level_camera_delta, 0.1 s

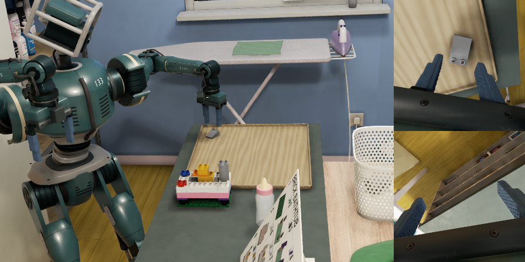R -413 619 1383, 0 100 -1, 52 1 85, 110. L -2 879 2106, -1 100 0, -76 0 66, 50. Base. Camera 945, -3 40 92, 100 7 0

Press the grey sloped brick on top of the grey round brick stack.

R500500500 L501500499500500500500 B500500500
